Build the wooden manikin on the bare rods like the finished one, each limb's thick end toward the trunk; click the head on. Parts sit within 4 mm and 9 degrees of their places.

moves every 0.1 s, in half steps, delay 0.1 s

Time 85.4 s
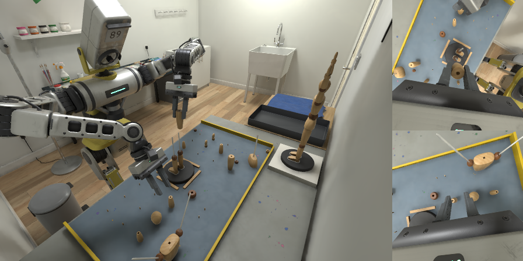C534 R472628352541587471442500418030e386555346 L482593409488594468406500535027e497547498

L498500490502500500500
L498502490
L498502490501500498500
L498502492503500497500
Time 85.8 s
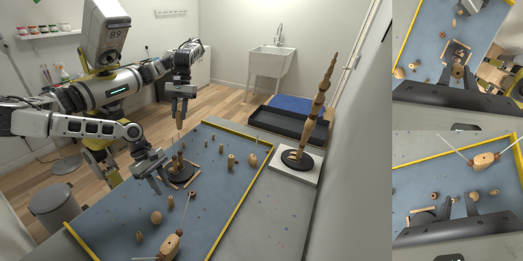C534 R472628352541587471442500418030e386555346 L481593407489594469406500535027e497546495

L496500493
L496500491502500500500
L498502490501500498500
L498502492
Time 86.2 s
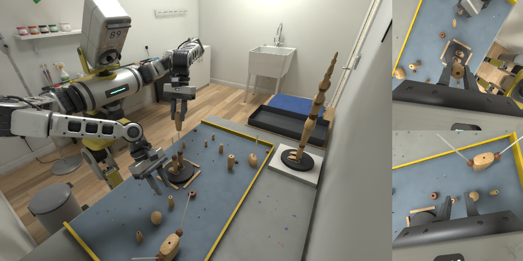C534 R472628352541587471442500418030e386555346 L480593405490595471406501535027e496546492

L499504494502500500500
L499508496
L498510499
L498510499
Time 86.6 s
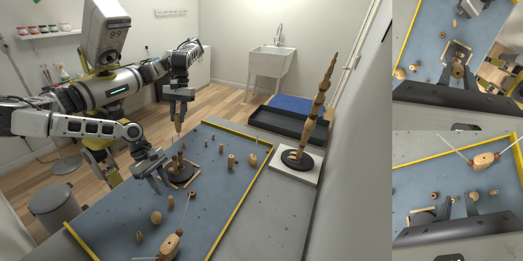C534 R472628352541587471442500418030e386555346 L480595404491596472406501535027e496546491

L500510500
L500510500
L500508500
hold
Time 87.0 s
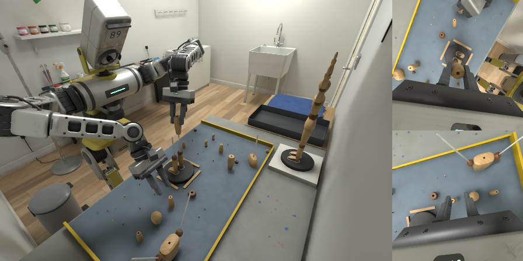C534 R472628352541587471442500418030e386555346 L480597404491596472406501535027e496547491

hold
hold
L502514500500500500508
L502530500
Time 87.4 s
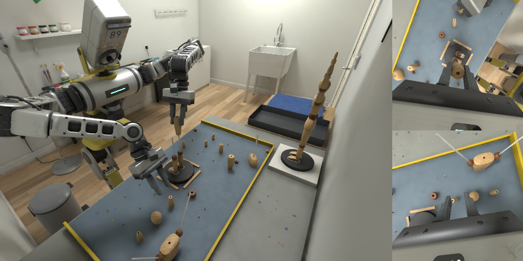C534 R472628352541587471442500418030e386555346 L480598404491596472406501535027e496547491

L500550500
L500564500
L500570500e507520496
L500564500
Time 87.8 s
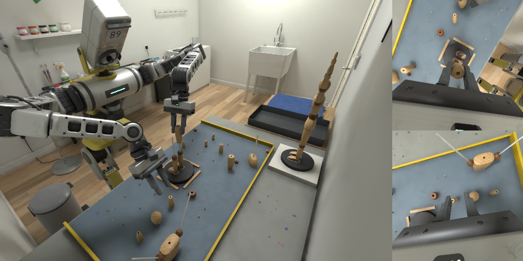C534 R472628352541587471442500418030e386555346 L480611404491596472406501535027e498552490

L500548500
L500532500
L500516500
hold
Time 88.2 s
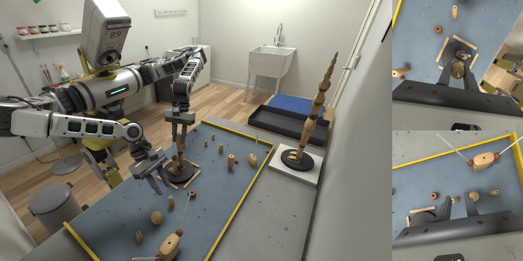C534 R472628352541587471442500418030e386555346 L480619404491596472406501535027e499555490

hold
L500500500500500500510
L500500500500500500508
hold
hold
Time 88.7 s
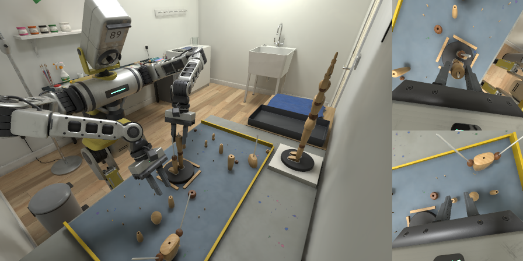C534 R472628352541587471442500418030e386555346 L480619404491596472406501535035e499555490

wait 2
L501480506
L505460511
L513444517
L524444521
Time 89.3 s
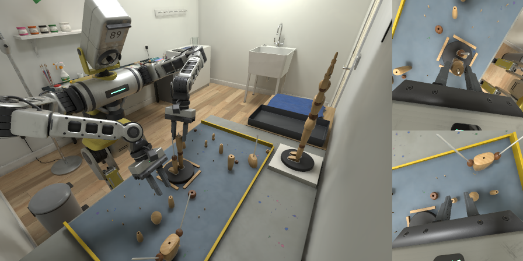C534 R472628352541587471442500418030e386555346 L481613406491596472406501535035e499552493

L553480516
L582526506498500500500
L596552503499500502500
L596556503499500502509
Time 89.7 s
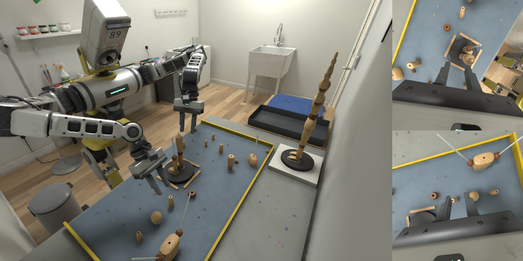C534 R472628352541587471442500418030e386555346 L494612409490595471406501535035e501557497

L596554503498500500500
L595554501
L595554501498500500500e504534484
L593554502496500501500
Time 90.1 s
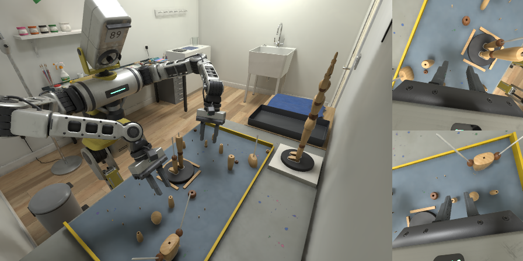C534 R472628352541587471442500418030e386555346 L515624409489595470406500535044e503567494

L587550501
L576546500
L558534500498500500500
L537522499
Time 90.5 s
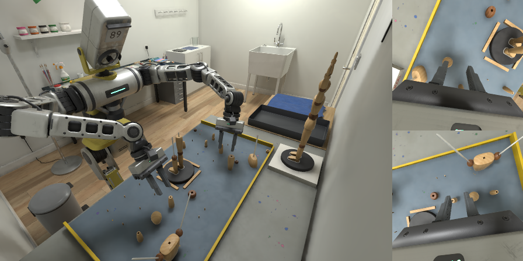C534 R472628352541587471442500418030e386555346 L532634409488594469406500535044e503573489

L518510500
hold
hold
hold
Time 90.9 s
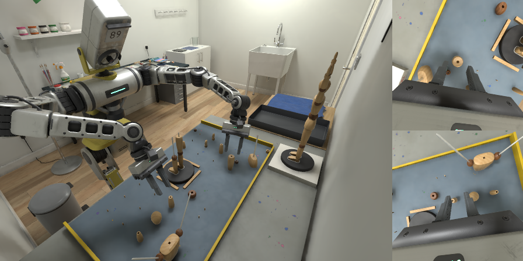C534 R472628352541587471442500418030e386555346 L537637409488594468406500535044e503577486

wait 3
L499510496
L498524492
L497536486
L496538484
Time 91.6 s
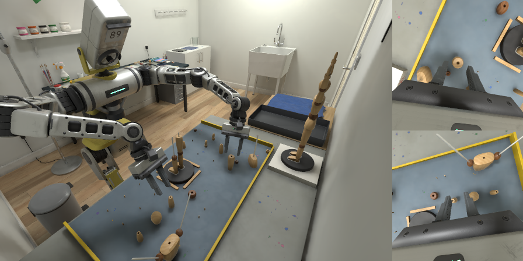C534 R472628352541587471442500418030e386555346 L537640408488594468406500535044e502579484

L495534489
L496524493
L499512496
hold
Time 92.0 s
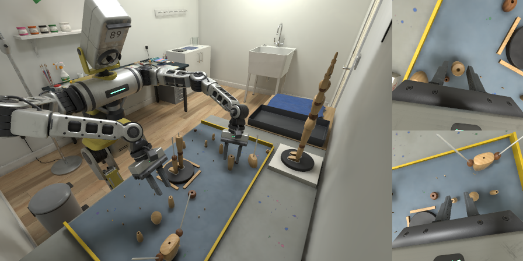C534 R472628352541587471442500418030e386555346 L536647406488594468406500535044e501582481

hold
L500500500500498500460
L500500500500498500460
L500500500500500500464
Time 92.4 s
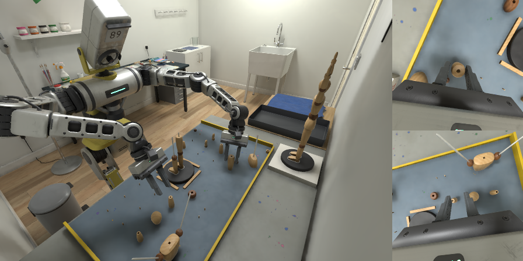C534 R472628352541587471442500418030e386555346 L536647406488594468406500534027e501582481

hold
hold
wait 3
L500482500
L498462500
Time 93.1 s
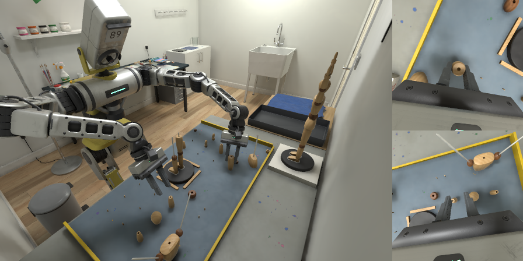C534 R472628352541587471442500418030e386555346 L536646406488594468406500535027e502581482

L487440499
L470426497
L452422496
L435426496
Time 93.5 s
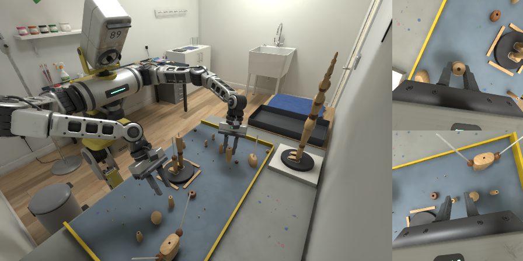C534 R472628352541587471442500418030e386555346 L530631405488594468406500535027e503573486

L427428495
L424428494e495448520
L420432495
L419436495
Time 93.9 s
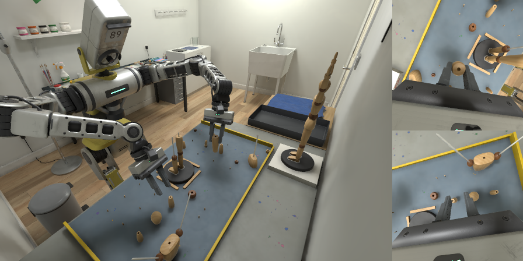C534 R472628352541587471442500418030e386555346 L513615404488594468406500535027e502561492

L418440494
L416442492
L412446493
L412448493
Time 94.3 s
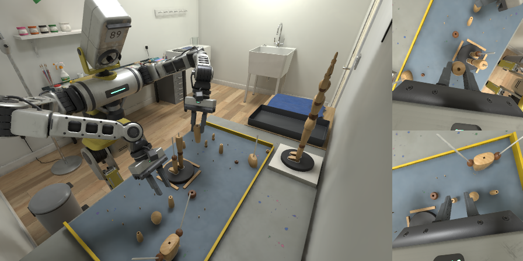C534 R472628352541587471442500418030e386555346 L494602403488594468406500534027e499553493

L418454494
L426462494e481464488
L445474495500500500500
L464482497
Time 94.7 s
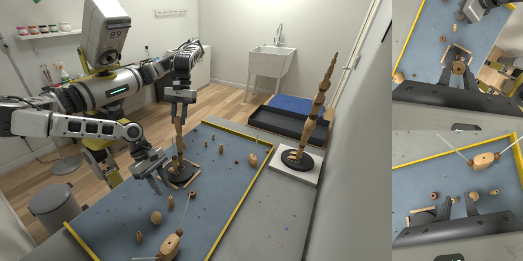C534 R472628352541587471442500418030e386555346 L478594402489594468406500534027e495546491

L483490498
hold
hold
hold
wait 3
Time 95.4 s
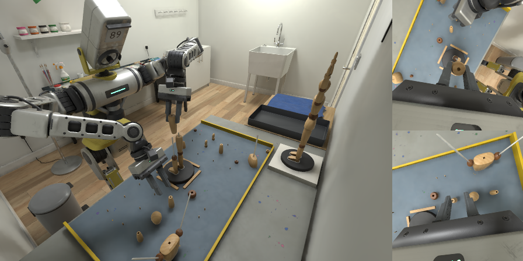C534 R472628352541587471442500418030e386555346 L476593401488594468406500535027e495545490

L500500498
L497502495499500502500
L496502491497500503500
L495502489497500503500
L495502489497500503500
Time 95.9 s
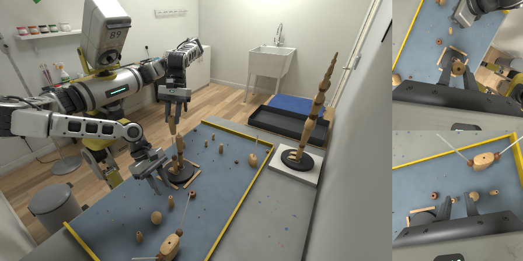C534 R472628352541587471442500418030e386555346 L476593400487593466406499534027e495545489

L498502490497500503500
L498504492
L499508494498500500500
L499510496
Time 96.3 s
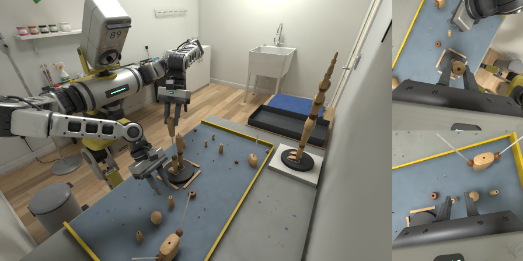C534 R472628352541587471442500418030e386555346 L475594398485592465406499535027e495546488

L500510500
L500510500
L500510500
L500508500
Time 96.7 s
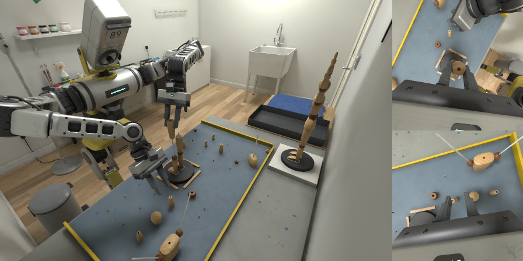C534 R472628352541587471442500418030e386555346 L475596398485592464406499535027e496547488

hold
hold
hold
L500514500500500500508
L500530500
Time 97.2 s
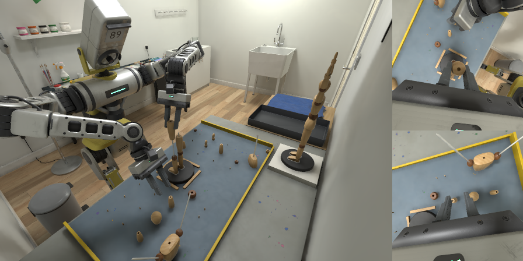C534 R472628352541587471442500418030e386555346 L475597398486592464406499535027e496548488

L500550500
L500564500
L500568500
L500564500
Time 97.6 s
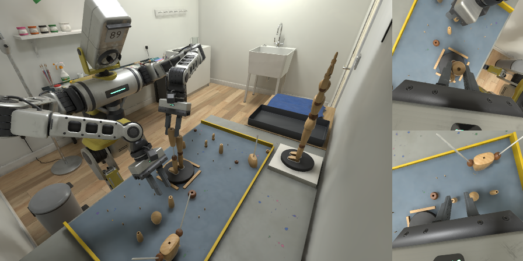C534 R472628352541587471442500418030e386555346 L475609398485592464406498534027e498553488

L500550500e505514497
L500532500
L498514500
hold
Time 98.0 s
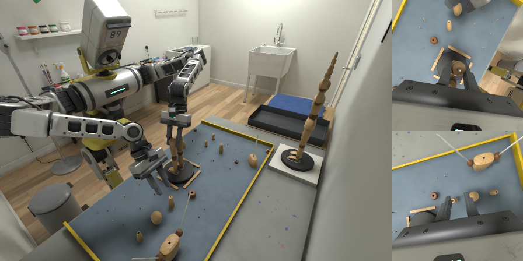C534 R472628352541587471442500418030e386555346 L475619398485592464406499535027e499556487

L500500500
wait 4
L502498500
hold
hold
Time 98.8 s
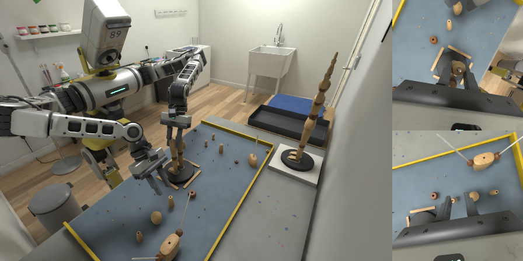C534 R472628352541587471442500418030e386555346 L475619398485592464406499535027e499556487

hold
L500500500500500500510
L500500500500500500508
hold
hold
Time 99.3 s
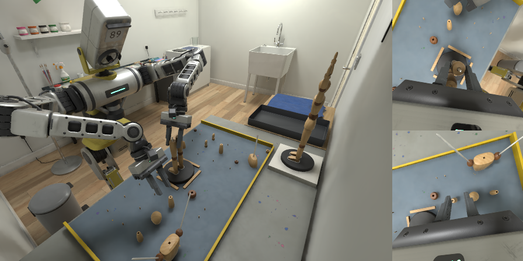C534 R472628352541587471442500418030e386555346 L475619398485592464406499535035e499556487

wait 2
L501484506
L505464513
L515446521500496500500
L528442522498488499500
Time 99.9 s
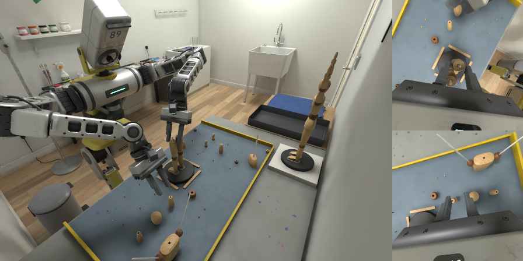C534 R472628352541587471442500418030e386555346 L477612400486592464406498533035e499553490

L561468504495466495500
L596504487492444494500
L610526479490434492500e496492501
L609534483487432491540e494490491
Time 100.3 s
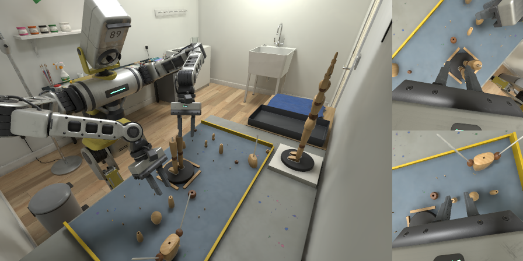C534 R472629352541587471442500418030e386555346 L495610399504590457400504497035e498550494

L605540492487432491540e495492487
L602546504489430490538e495498481
L598550513489430490500
L596554522489430490500
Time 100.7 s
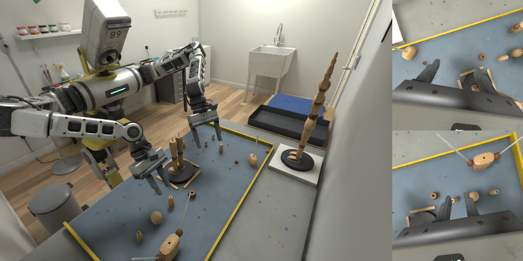C534 R472629352541587471442500418030e386555346 L517620399533585460415508447082e497550490

L594556528489432490500e512538481
L591558535489432488500
L588562540487430489500e513556478
L584562541487432491500e513568476
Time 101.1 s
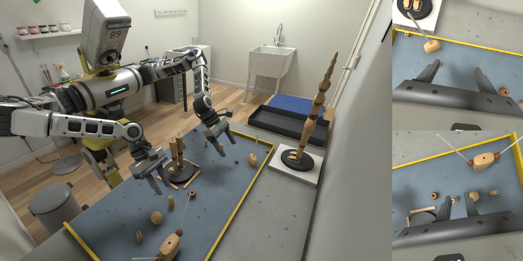C534 R472628352541587471442500418030e386555346 L537632406556579476454506412082e500560485

L578558540490436492500e505560472
L569552538492442492500
L550538529492456494500
L531526519495472495500
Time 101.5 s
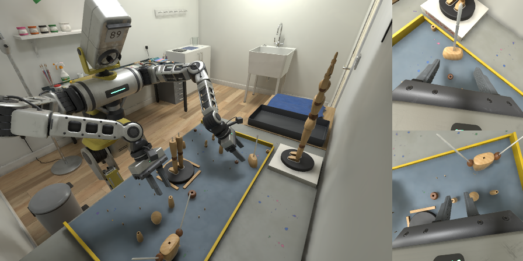C534 R472628352541587471442500418030e386555346 L552643414566575497495501400082e500571479

L515512509498486499500
hold
L500500500
hold
hold
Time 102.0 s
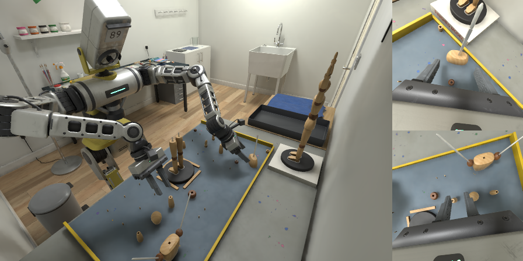C534 R472628352541587471442500418030e386555346 L554645416567574501501500400082e500573478

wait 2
L513512501
L527528500
L539542501
L544548502
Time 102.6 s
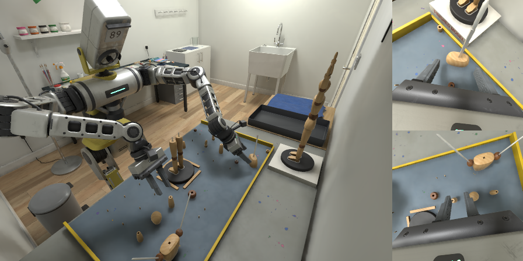C534 R472628352541587471442500418030e386555346 L558649416567575501501500400082e500578476

L537542501
L527530500
L514514499
hold
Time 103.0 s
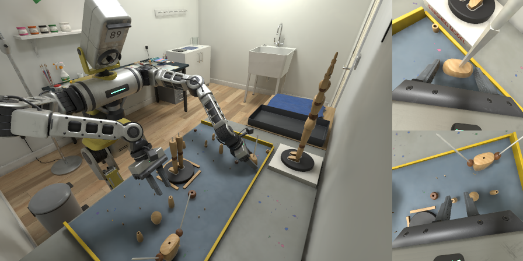C534 R472628352541587471442500418030e386555346 L566657416567575501501500400082e498586473

hold
L500498500500500498460
L500500500500500498460
L500500500500500500460
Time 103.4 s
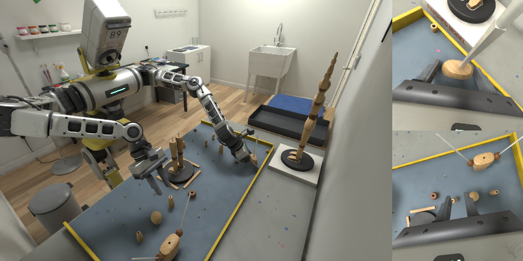C534 R472628352541587471442500418030e386555346 L566657416567574500501500400067e498585473

L500500500500500500490
L500500500500500500490
L500500500500500500490
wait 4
L500482500
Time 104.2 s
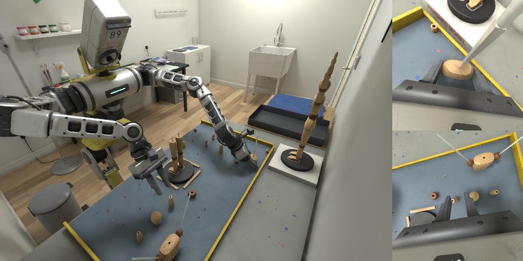C534 R472628352541587471442500418030e386555346 L566657416567574500501500400067e498585473

L496460499
L478440495500504500500
L457432492500510500500
L433434488500516500500
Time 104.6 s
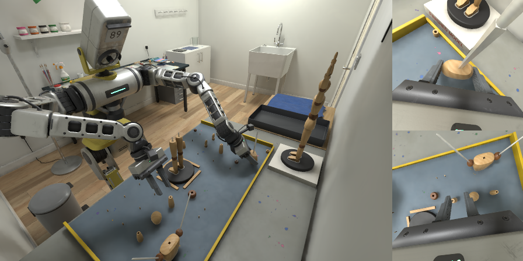C534 R472628352541587471442500418030e386555346 L563648415567574499498500400067e500576478

L413444482500520502500e503436530
L404448480502520501500e497440521
L405448482502520500500e494446518
L405448482500522500500
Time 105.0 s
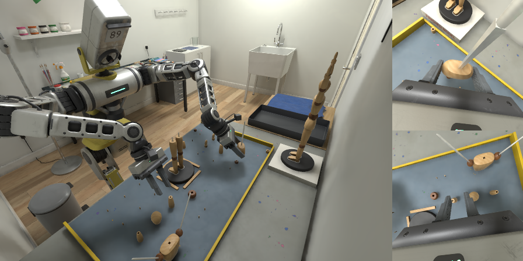C534 R472628352541587471442500418030e386555346 L544635411566574489484500401067e500563483

L404450480500522500500
L404450480500520502500
L404448480500520502500
L404448480500522500500
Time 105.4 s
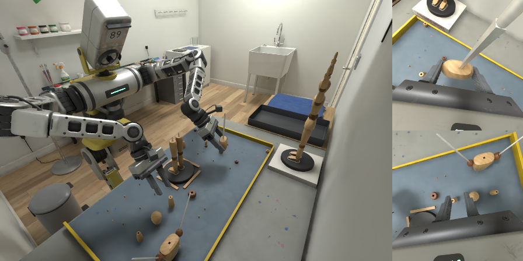C534 R472628352541587471442500418030e386555346 L523624408564574479468500405067e498554485

L402448479500522500500e479458491
L404448480500522500500e476456487
L406450480500520502500
L411454483500518502500
